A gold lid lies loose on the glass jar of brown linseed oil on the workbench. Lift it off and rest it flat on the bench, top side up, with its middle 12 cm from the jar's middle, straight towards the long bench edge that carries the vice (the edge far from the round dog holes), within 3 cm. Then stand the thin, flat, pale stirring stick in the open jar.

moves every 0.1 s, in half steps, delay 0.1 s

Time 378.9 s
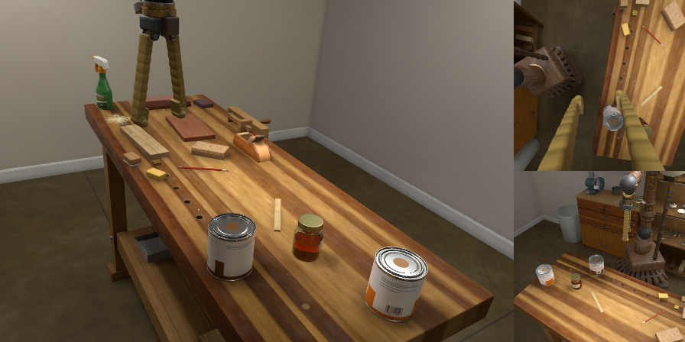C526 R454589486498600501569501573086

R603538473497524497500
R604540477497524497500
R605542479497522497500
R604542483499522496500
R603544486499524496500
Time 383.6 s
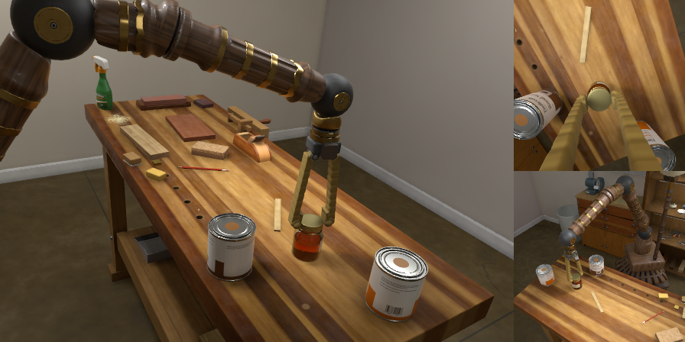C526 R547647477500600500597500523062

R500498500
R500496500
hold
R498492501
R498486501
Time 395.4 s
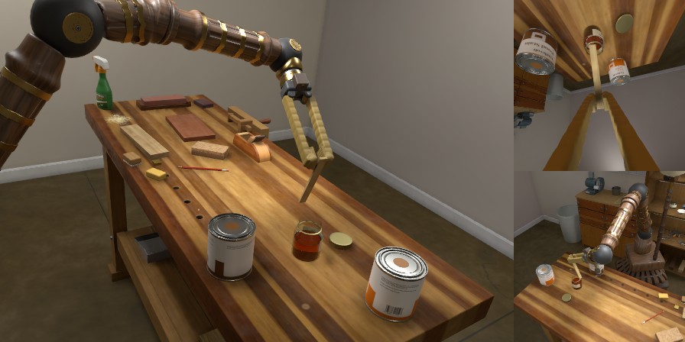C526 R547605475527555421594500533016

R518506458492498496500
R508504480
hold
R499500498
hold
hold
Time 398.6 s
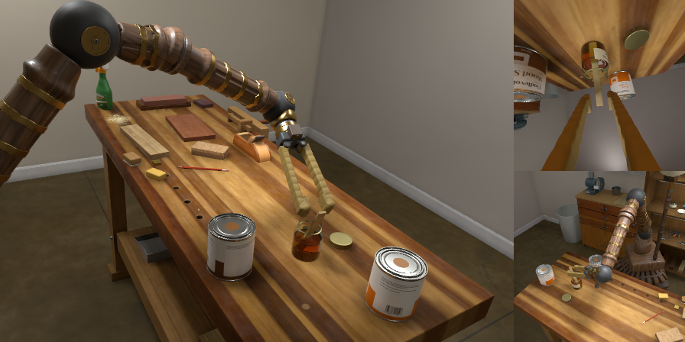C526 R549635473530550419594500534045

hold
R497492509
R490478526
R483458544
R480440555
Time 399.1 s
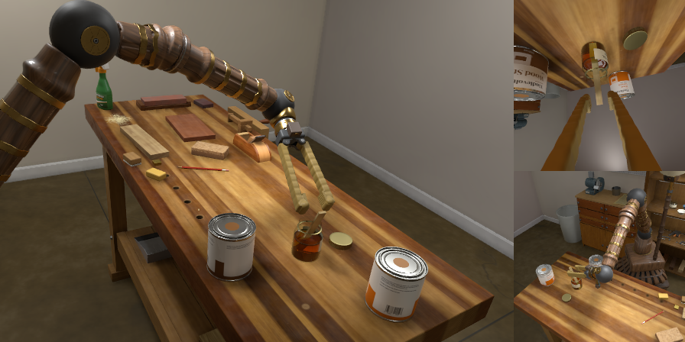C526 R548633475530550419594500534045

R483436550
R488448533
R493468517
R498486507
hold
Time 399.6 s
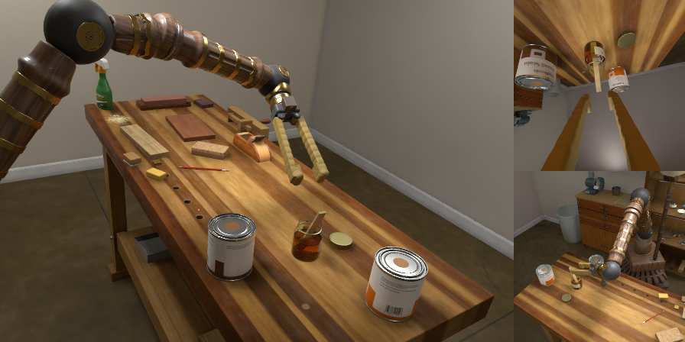C526 R544619486530550419594500534045

R500500500
hold
hold
hold
hold
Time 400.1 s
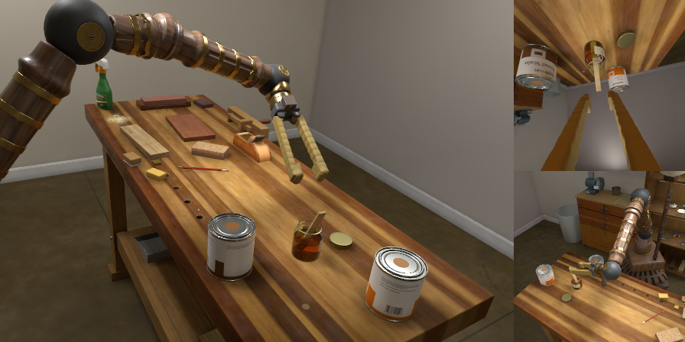C526 R544619486530550419594500534045

hold
hold
hold
hold
hold
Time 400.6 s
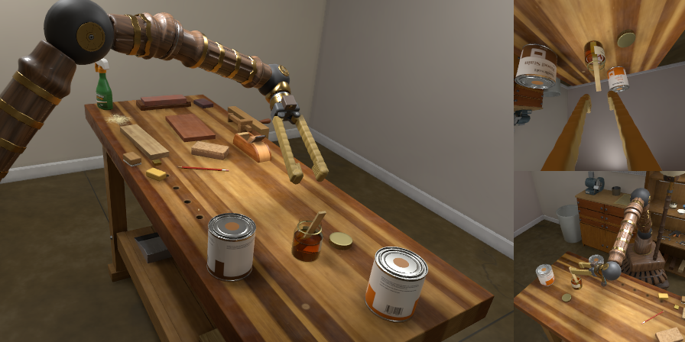C526 R544619486530550419594500534045

hold
hold
hold
hold
hold
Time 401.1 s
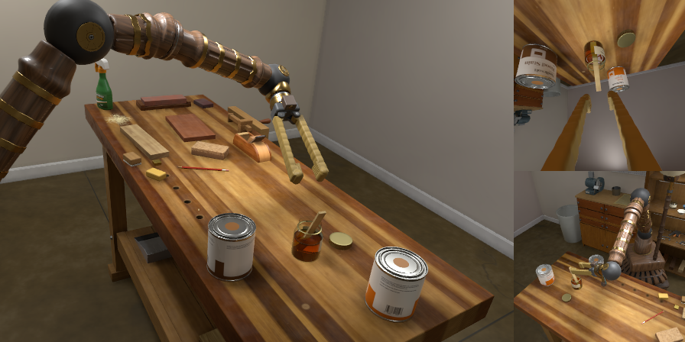C526 R544619486530550419594500534045

hold
hold
hold
hold
hold
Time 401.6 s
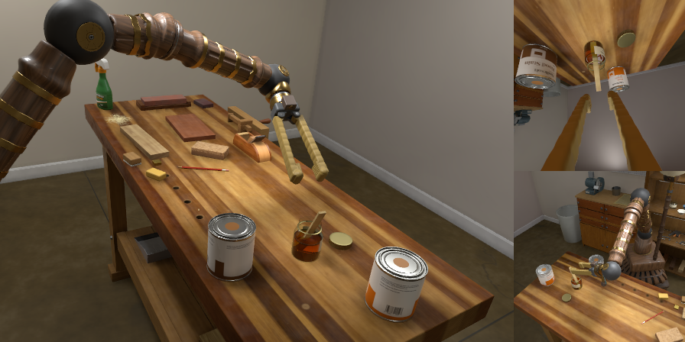C526 R544619486530550419594500534045

done
